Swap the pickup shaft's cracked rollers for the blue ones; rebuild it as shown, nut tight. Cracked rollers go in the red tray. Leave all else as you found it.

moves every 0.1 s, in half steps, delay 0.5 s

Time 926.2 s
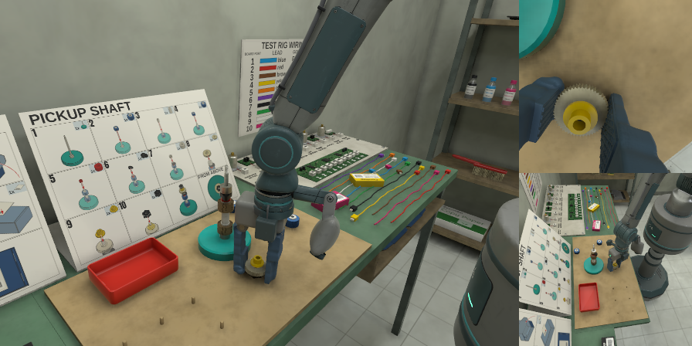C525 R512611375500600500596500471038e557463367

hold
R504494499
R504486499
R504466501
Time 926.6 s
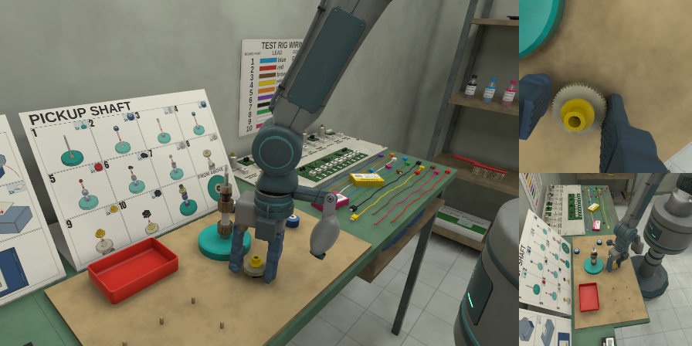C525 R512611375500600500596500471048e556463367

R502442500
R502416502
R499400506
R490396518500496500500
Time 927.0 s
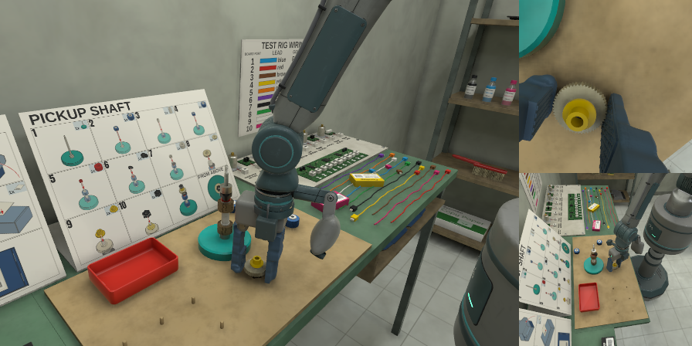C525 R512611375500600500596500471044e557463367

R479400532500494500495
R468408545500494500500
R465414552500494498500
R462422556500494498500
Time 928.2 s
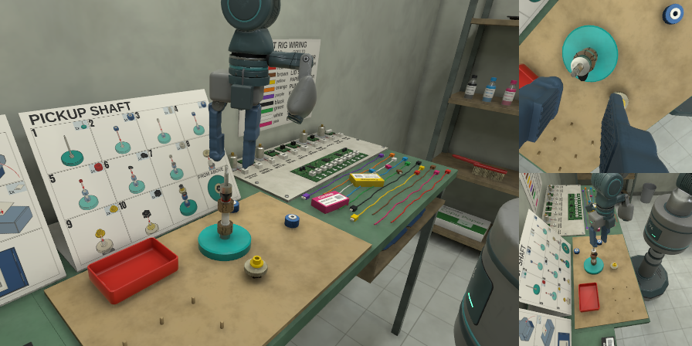C525 R498563395500600500598500479039e575447371

R502496500
R502502500
R502522500
R502546500
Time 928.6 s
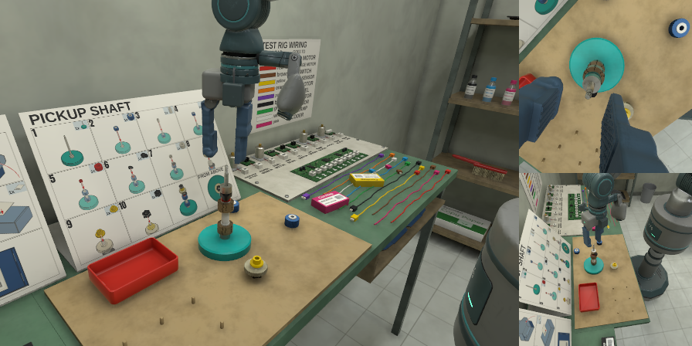C525 R495564399500600500598500479039e572449374

R500562500
R502568500
R504566499
R504560501
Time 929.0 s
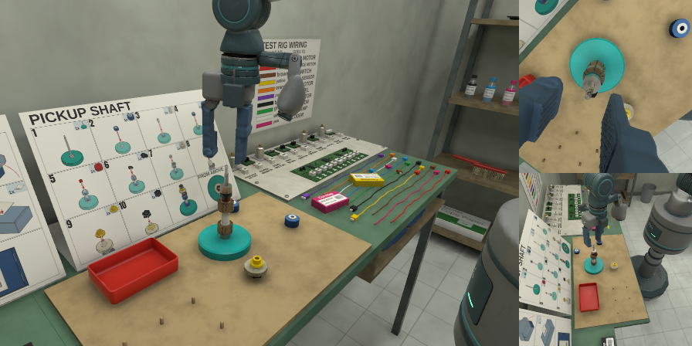C525 R495565399500600500598500479039e572450374

R502548500
R502536500
R502524498
R502516498
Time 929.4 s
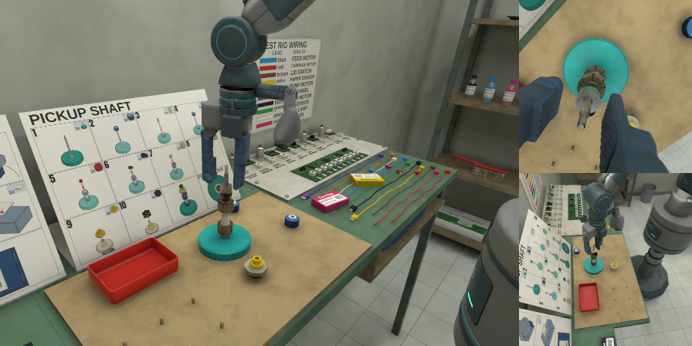C525 R495579399500600500598499479039e567455376

R500506500
R498500502
hold
hold
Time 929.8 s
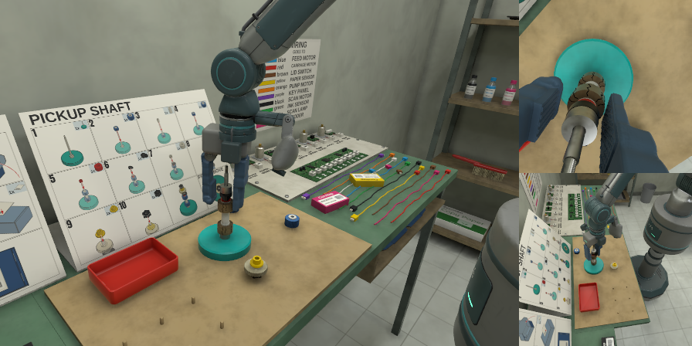C525 R495590399500600500598500479039e562460377

R502496500500500500485
hold
hold
hold
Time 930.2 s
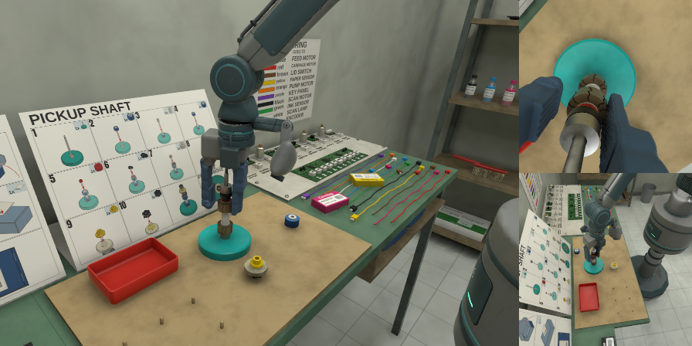C525 R494591399500600500598500479039e560462378

R502498500
hold
hold
R502470500
R504438501
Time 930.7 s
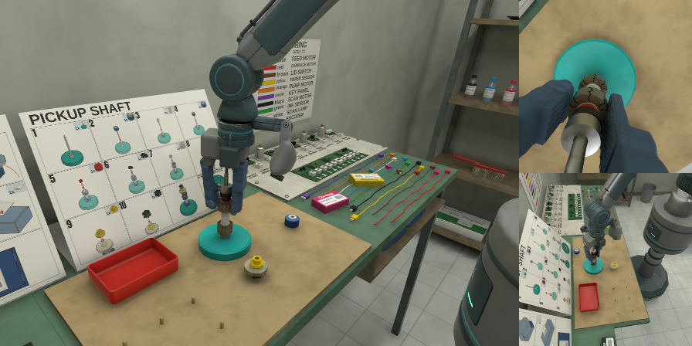C525 R494591399500600500598500479030e560462378

R504410501
R502400500
R502404500
R502418500
R498438498
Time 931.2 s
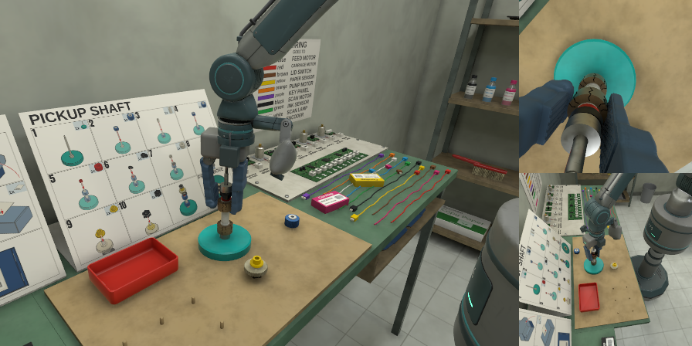C525 R494589399500600500598500479030e561461377

R493456494500502500500
R479486483500506500500
R461514472500512500500
R445544460500520500500
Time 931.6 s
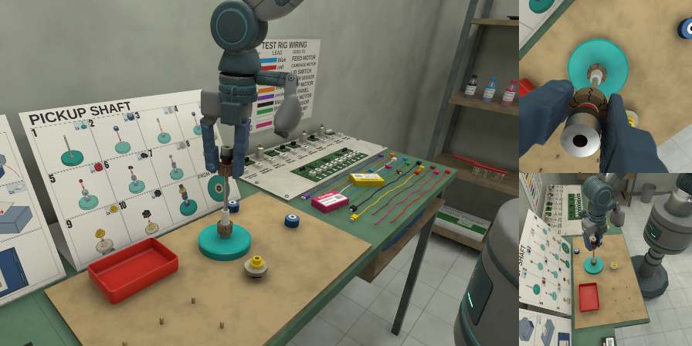C525 R494570399500600500598500479030e570452375

R438560455500530502500
R438570455500536502500
R440574455500538502500
R441578457499538504500
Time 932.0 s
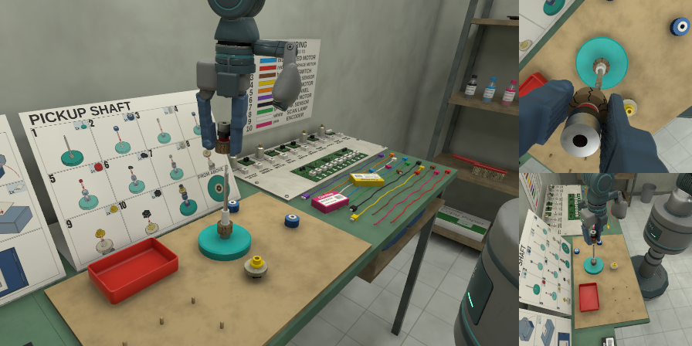C525 R492560397500600500597500477030e571450373

R444578462499536504500
R455574468499528504500
R466566475500520502500
R477552483
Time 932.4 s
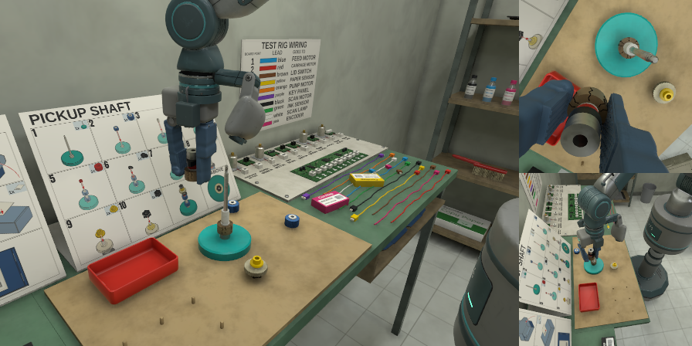C525 R478573388501600500590499457030e559461370

R487538491
R496520497
hold
hold
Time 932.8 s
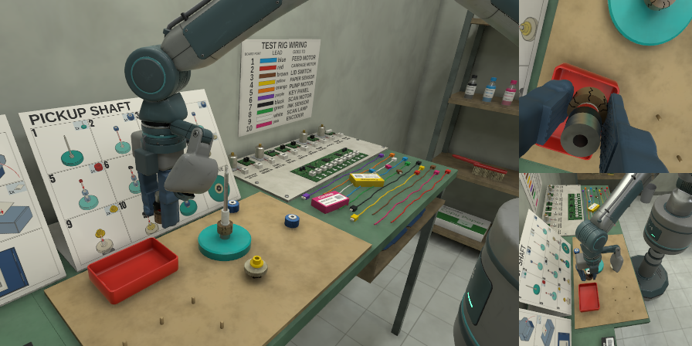C525 R466590380501600500576499436030e547477367

hold
R502520500500502500500
R502540498500504500500
R504544499
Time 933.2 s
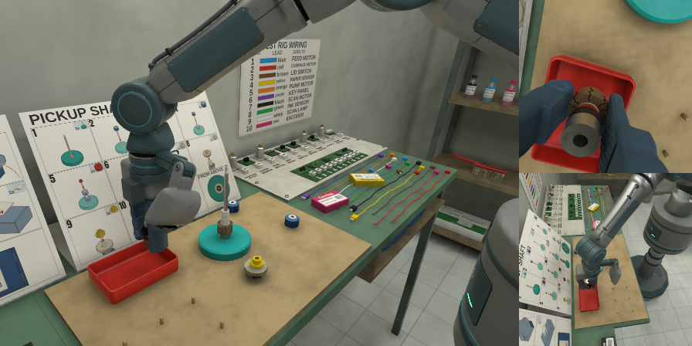C525 R462599378501600500574499432030e543485366

R502532500
R504522501
R504512501
R504504501
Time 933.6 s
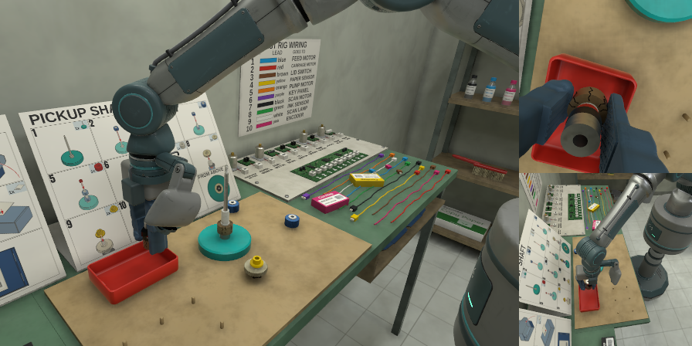C525 R462601377500600500573500432030e542486366

R502500500
hold
hold
R502498500500500500510
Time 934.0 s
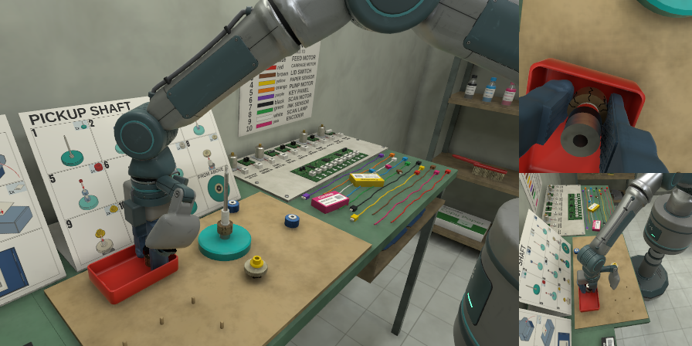C525 R462610377501600500573500431030e540491366

hold
R502498500500500502505
hold
R504494501
R504492499
R504484499500498500500
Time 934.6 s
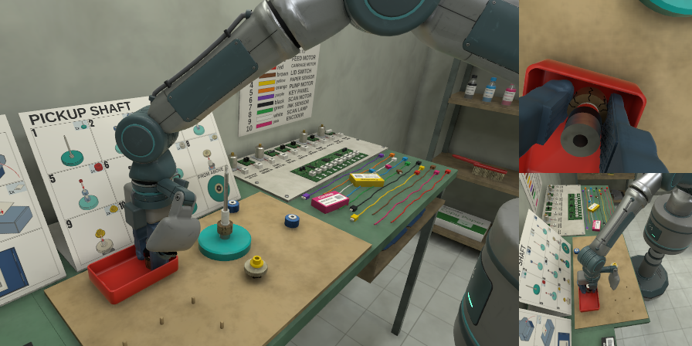C525 R462611377500600500573500431030e540492366

R506478501500492500500
R504474503500488500500
R504472503500488500500
R502478502500492500500
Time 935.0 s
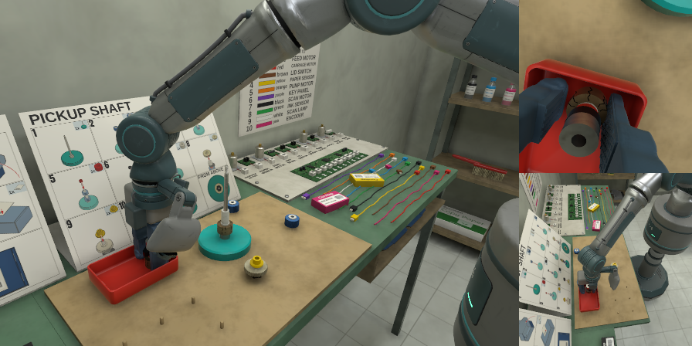C525 R462611377500600500573500431035e540492367

R504490501500496500500
R502496500
hold
hold
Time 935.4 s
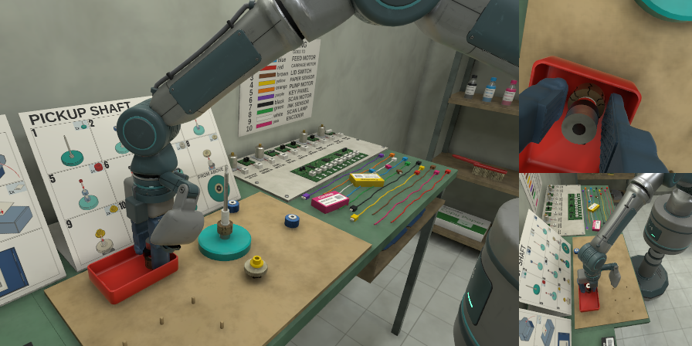C525 R463607377500600500576500435035e541489366

R499496504500500500497
R496496507500500500483
R498498508
hold
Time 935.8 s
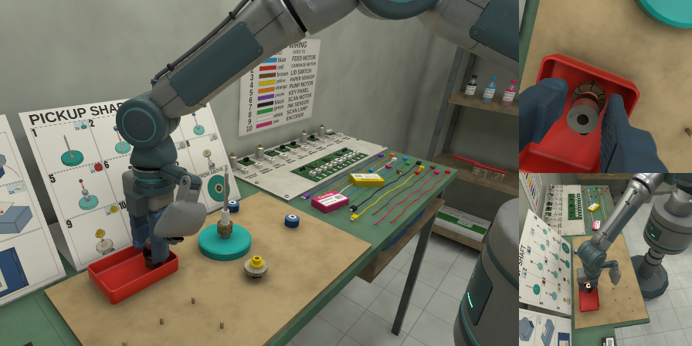C525 R463605377500600500579500438035e542488366

hold
R502498500
hold
hold
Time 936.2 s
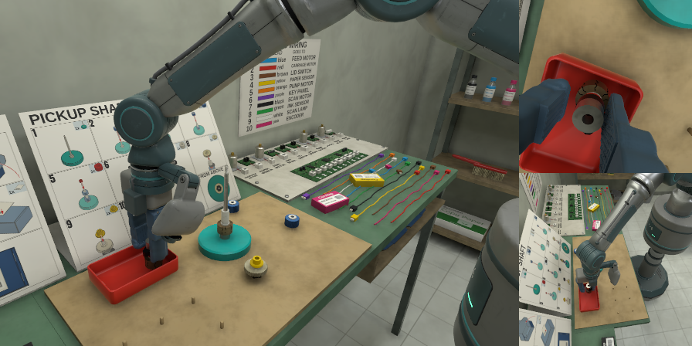C525 R462605378500600500579500438033e541488367

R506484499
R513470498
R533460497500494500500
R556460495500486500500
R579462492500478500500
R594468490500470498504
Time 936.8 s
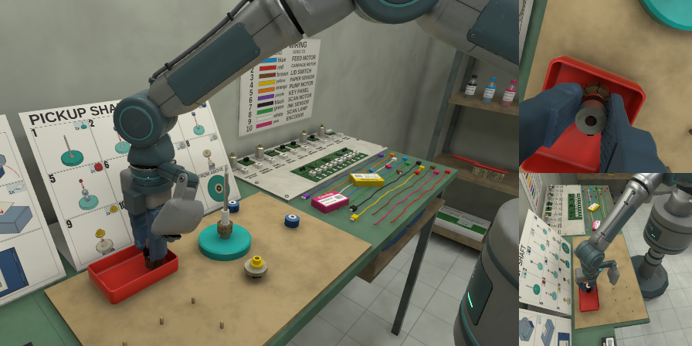C525 R461605379500600500579500438023e541489367

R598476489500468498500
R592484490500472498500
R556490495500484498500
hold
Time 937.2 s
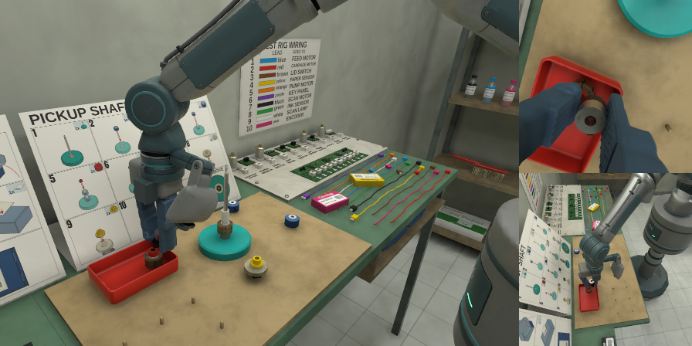C525 R468598378499600500582500442024e546479366

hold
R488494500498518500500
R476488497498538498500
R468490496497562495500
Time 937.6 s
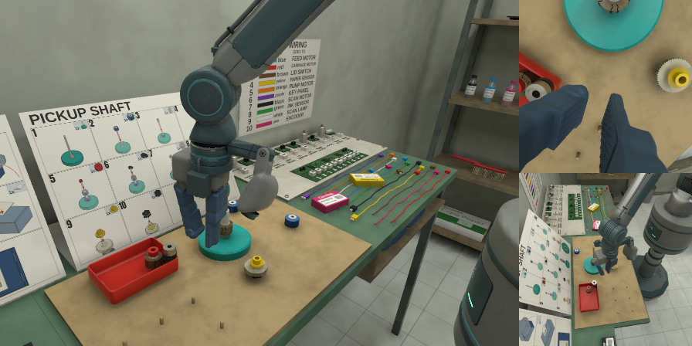C525 R488593375499600500592501462018e557463365

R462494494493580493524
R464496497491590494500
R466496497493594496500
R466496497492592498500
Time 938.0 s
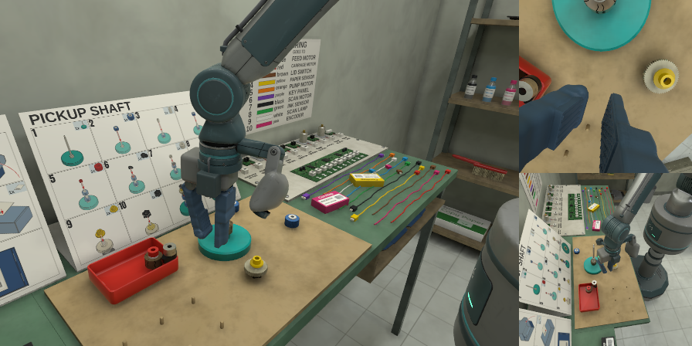C525 R489593375500600500593500462018e557462365

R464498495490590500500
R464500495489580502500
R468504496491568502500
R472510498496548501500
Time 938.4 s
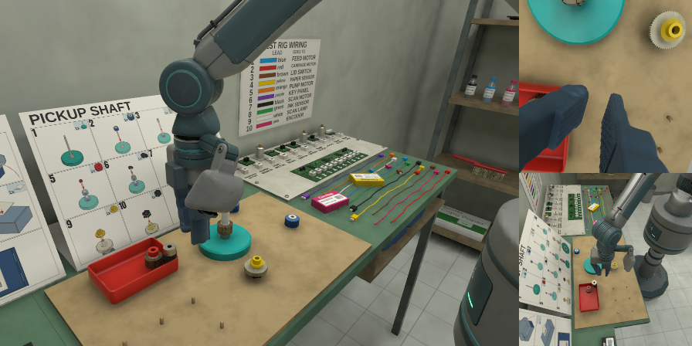C525 R481591374503600496562495422018e553468366

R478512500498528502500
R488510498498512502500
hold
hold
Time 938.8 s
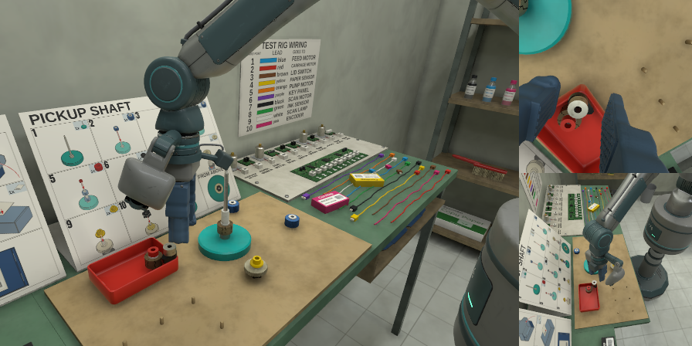C525 R472592373499599488491488401042e550473368

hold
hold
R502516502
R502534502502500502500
